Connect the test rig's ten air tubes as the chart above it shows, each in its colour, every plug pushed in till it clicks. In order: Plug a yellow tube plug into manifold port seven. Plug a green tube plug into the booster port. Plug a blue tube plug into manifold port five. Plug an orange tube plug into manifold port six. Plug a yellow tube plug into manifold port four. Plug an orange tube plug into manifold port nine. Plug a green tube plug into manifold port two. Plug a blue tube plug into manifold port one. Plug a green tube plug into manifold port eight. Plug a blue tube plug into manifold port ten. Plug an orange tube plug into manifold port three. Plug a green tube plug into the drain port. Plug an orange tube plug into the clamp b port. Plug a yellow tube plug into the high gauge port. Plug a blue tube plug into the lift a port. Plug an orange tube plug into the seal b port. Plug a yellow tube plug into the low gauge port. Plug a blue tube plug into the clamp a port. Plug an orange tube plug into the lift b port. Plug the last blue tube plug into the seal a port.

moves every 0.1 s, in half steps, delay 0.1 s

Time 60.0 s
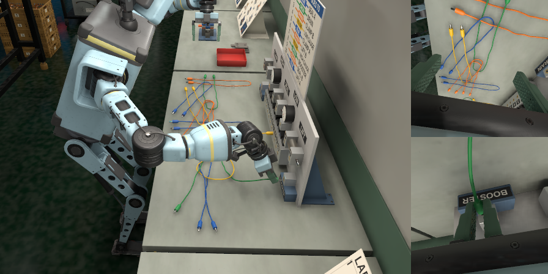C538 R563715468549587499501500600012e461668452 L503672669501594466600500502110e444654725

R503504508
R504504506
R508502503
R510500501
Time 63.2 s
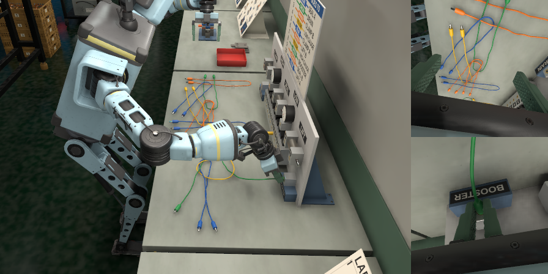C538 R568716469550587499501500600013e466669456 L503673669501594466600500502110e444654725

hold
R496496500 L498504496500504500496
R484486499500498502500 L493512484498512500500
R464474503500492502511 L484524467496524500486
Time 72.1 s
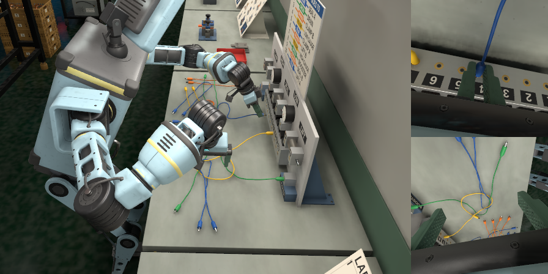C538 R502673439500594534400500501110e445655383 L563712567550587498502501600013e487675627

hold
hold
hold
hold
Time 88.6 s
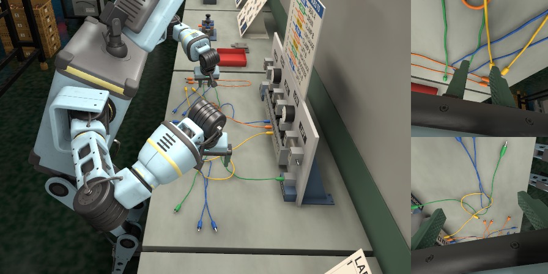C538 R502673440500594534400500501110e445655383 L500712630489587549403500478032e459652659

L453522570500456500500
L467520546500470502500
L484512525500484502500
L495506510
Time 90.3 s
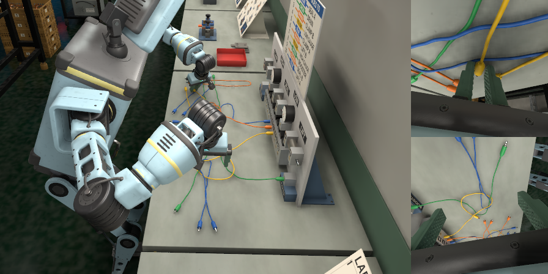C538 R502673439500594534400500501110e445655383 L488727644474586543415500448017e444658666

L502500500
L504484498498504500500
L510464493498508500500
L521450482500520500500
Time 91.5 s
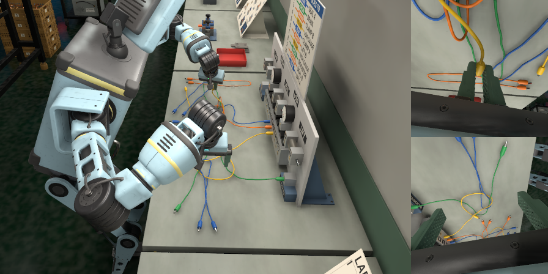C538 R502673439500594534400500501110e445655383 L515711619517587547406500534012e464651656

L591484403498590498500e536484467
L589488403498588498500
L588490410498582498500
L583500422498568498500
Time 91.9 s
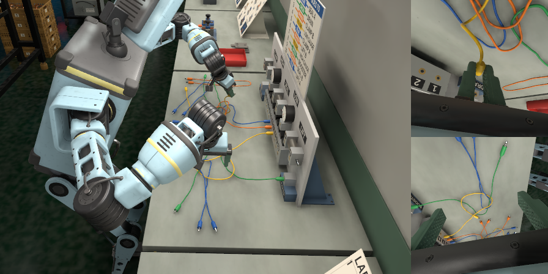C538 R502673439500594534400500501110e445654383 L535707597543587526448499586012e473648648

L582504436498554498500
L579512450498540500500e532506466
L572518463498530500500e530508466
L556516474498520498500e524508470
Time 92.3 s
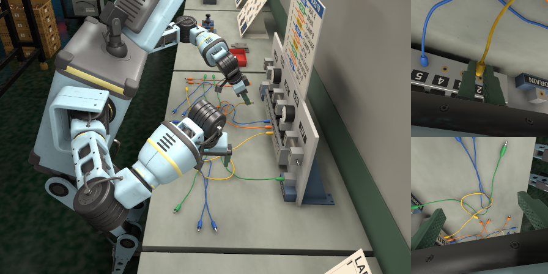C538 R502673439500594534400500501110e445655383 L553708583549587506489499599012e480649640

L543510483498512498500
L524510492498506500500
L512504497500504500500
hold
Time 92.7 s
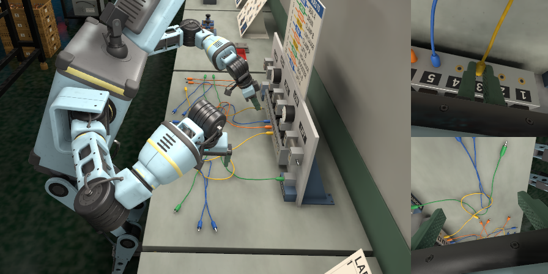C538 R502673439500594534400500501110e445655383 L562711578550587500500500600012e484651635

hold
hold
L500504494500500498500
L501510486500500496500
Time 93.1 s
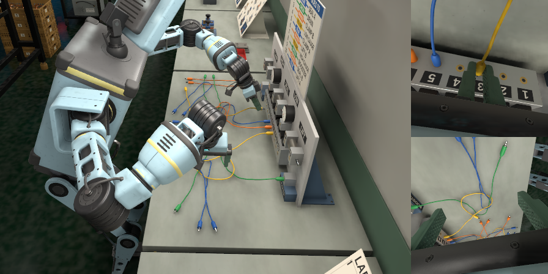C538 R502673439500594534400500501110e445655383 L563711578550587500501500600012e485651635

L502514476500500496500
L504514474500500494500
L504512476500500494500
L505510480500500496500
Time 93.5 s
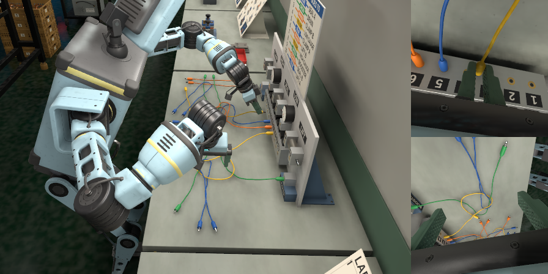C538 R502673439500594534400500501110e445655383 L564713574553585500501500600012e486653633

L507508485500500496500
L507506491
L510502497
L512500499
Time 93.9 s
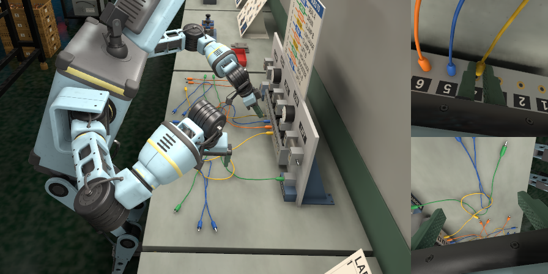C538 R502673439500594534400500501110e445655383 L565715570555583499501500600012e488654630

L512498501
L512498499
L516500499
L520500501
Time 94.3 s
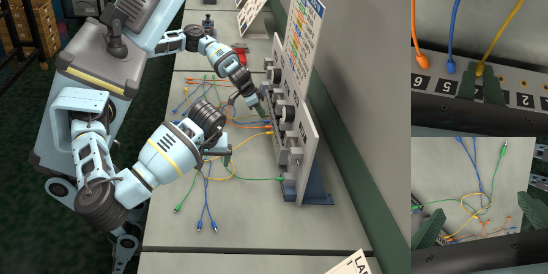C538 R502673440500594534400500501110e445655383 L567715570555583499501500600012e489654629

L520500501
L520500501e505496490
L520502501
hold
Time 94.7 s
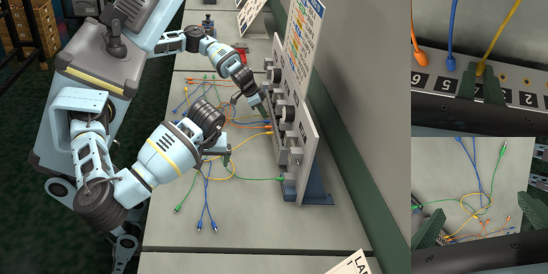C538 R502673440500594534400500501110e445655383 L569715570554584499501500600012e489654627

L504500500
L496500500
hold
L496500500
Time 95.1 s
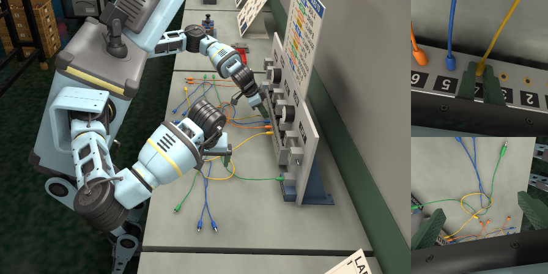C538 R502673439500594534400500501110e445655383 L570715570555583500501500600012e489654627

hold
hold
L500500500500500500500
hold
hold
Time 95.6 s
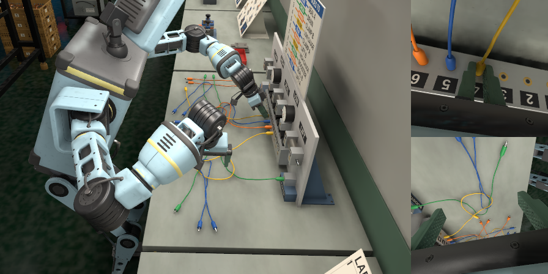C538 R502673439500594534400500501110e445655383 L570715570556583499501500600012e489654627

hold
L498500500500500500516
hold
hold
hold
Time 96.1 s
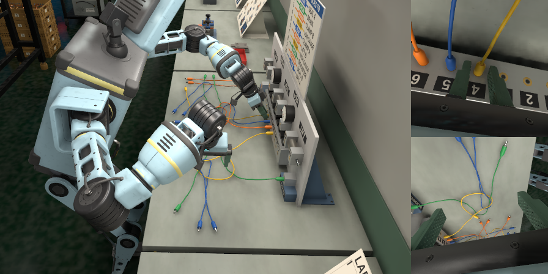C538 R502673439500594534400500501110e445655383 L570715570556583499501500600028e489654628

hold
L492492501
L478482498500504502500
L455470493500516502500
L433462485500530502500
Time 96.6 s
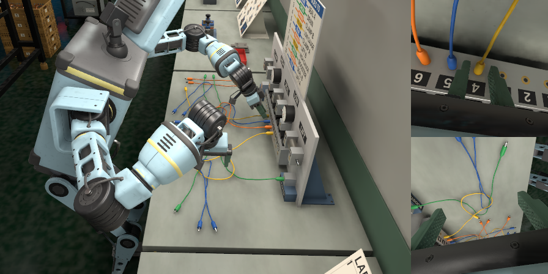C538 R502673439500594534400500501110e445655383 L567713570555583499502500600028e488653629

L414464476500548504500e462476555
L399470465500564504503e458478555
L397480455500576504500e463488545
L400490449500582504500e472496532
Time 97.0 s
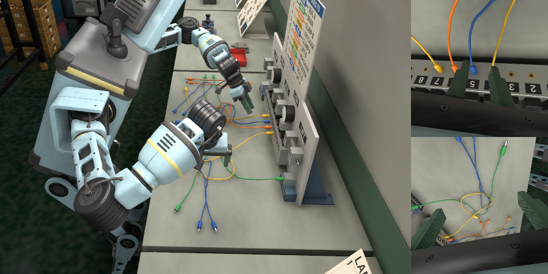C538 R502673440500594534400500501110e445655383 L550706565550584481536500593031e481649640

L408504442500586504500
L417516436502588504500
L425524437502586502500
L434528443500580502500
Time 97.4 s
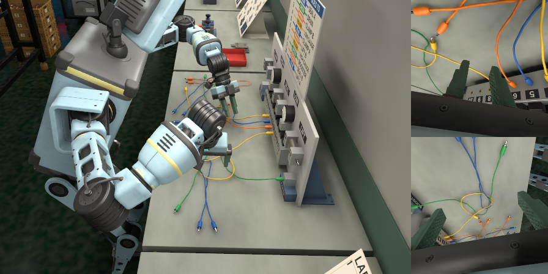C538 R502673440500594534400500501110e445655383 L530706553528586457584499554031e478650644

L451524457500560502500e520516476
L466516472500538500500
L483508487500520500500
hold
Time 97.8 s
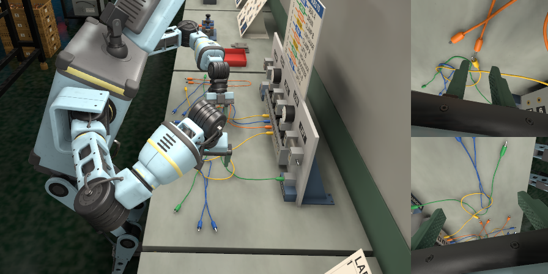C538 R502673439500594534400500501110e445655383 L518711543506587450599500511031e482654639

L500500500
hold
hold
L500506498
L502514494
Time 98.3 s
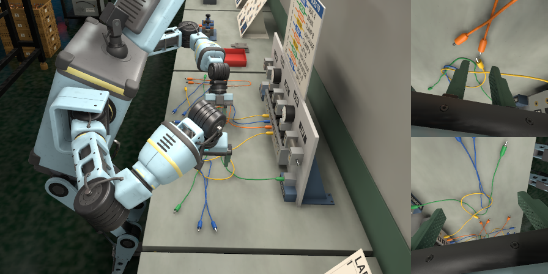C538 R502673439500594534400500501110e445655383 L518711543504587450600500508031e482654639

L501530488
L503542484500498500500
L503546484
L503544488
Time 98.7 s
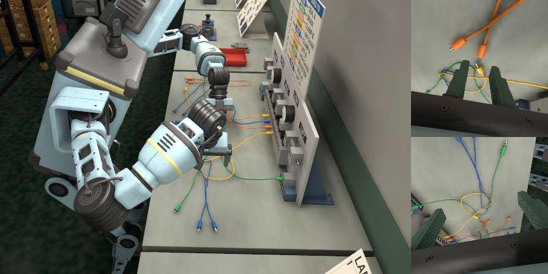C538 R502673439500594534400500501110e445655383 L518717540504587450600500508031e484657636

L499538492e507514487
L500532496e504508494
L502522500
L500516500500498500469
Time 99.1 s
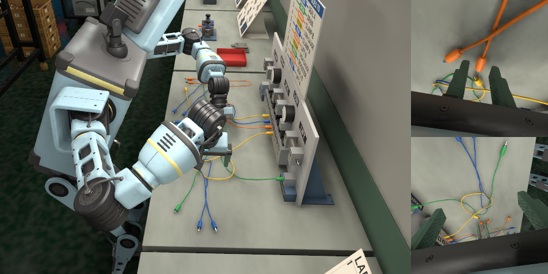C538 R502673440500594534400500501110e445655383 L518726538504587450600500509031e485661634

L500506500
hold
hold
hold
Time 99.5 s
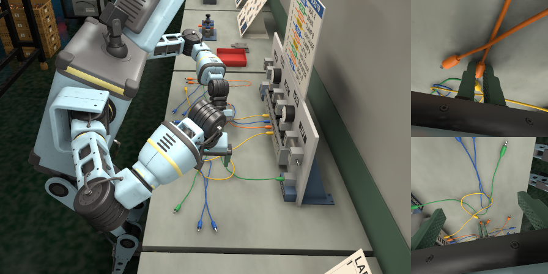C538 R502673439500594534400500501110e445655383 L518728538505587450600500510012e485662634

L502484500
L504464498500496500500
L510450493500484500500
L519446491500472500500
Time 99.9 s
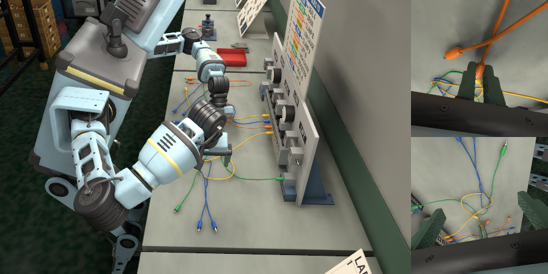C538 R502673440500594534400500501110e445655383 L519723538506587450599500513012e485660634

L533450484500454500500
L545458479502436500500e518462471
L550468474502426500500e525488456
L554474474500420500500e527524452
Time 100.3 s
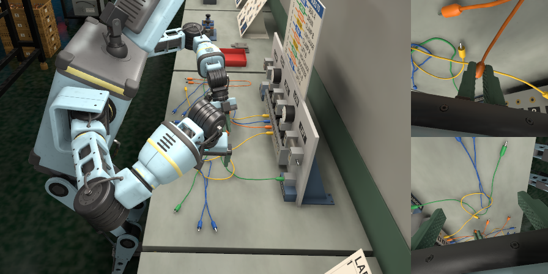C538 R502673440500594534400500501110e445655383 L527712534525587457587500550012e487653631

L558478476500416500500e531522436
L563480477500412500500e534500419
L567482477502418500500e533490407
L569492481502432500500e526494414
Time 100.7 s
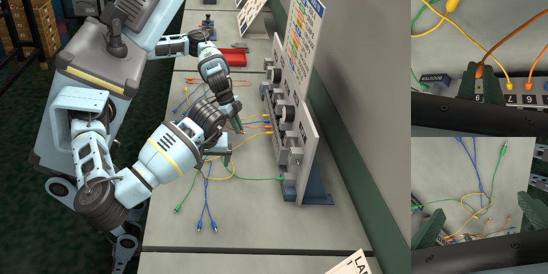C538 R502673440500594534400500501110e445655383 L540708529545587479541501591012e494655617

L571502485500448498500e519502424
L574512491500464498500e512508439
L568518493500478500500e507512451
L554516494500488500500e503510464
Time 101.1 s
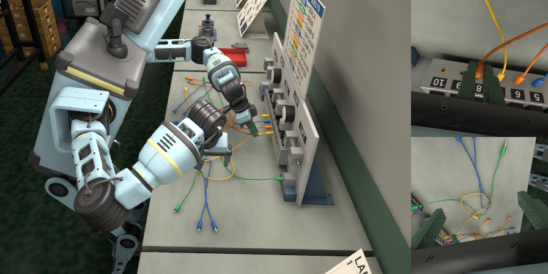C538 R502673440500594534400500501110e445655383 L555708526550587497506500600012e498655600

L536512495500492500500
L520506499
hold
L502500500500500498500
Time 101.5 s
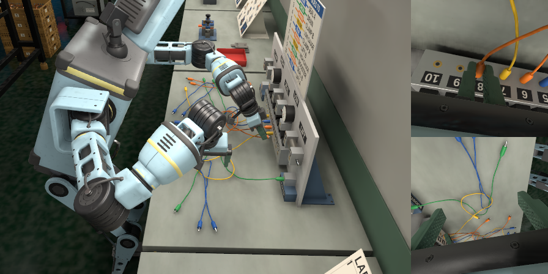C538 R502673439500594534400500501110e445655383 L562710526550587500501500600012e499657594

hold
L500502500
hold
hold
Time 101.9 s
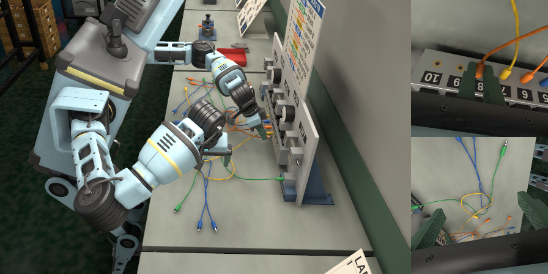C538 R502673439500594534400500501110e445655383 L562711526550586500501500600012e499657594

hold
hold
hold
L501504492500500502500
L503508484500500504500
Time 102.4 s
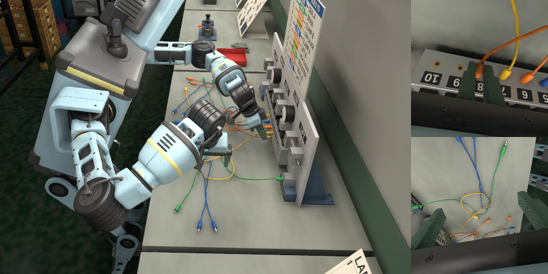C538 R502673439500594534400500501110e445655383 L562711526550586500501500600012e499657594

L504514478500500506500
L504516474498500506500
L504516476498500506500
L505512480500500506500
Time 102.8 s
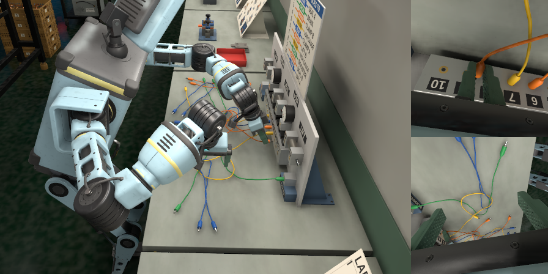C538 R502673439500594534400500501110e445655383 L563713521547588499501500600012e499659588

L507508485
L509504491
L510502497
L510500499
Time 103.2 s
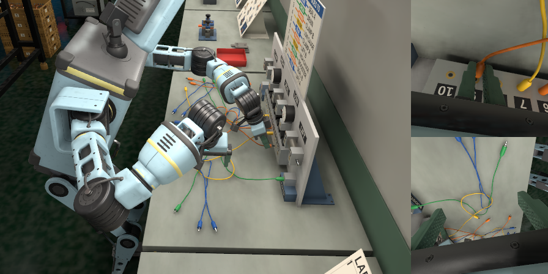C538 R502673439500594534400500501110e445655383 L565715518544590500501500600012e499661583

L512500499
L514500499
L518500501
L522500500
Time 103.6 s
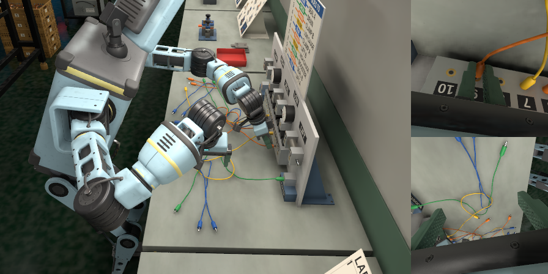C538 R502673440500594534400500501110e445655383 L567715518544590500501500600012e499661581

L522500500
L524500500
L520500501
hold
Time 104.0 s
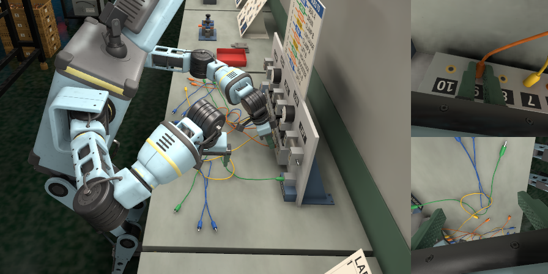C538 R502673440500594534400500501110e445655383 L569715518542591500501500600012e498661578

L510500501
L502502502
L500502500
hold
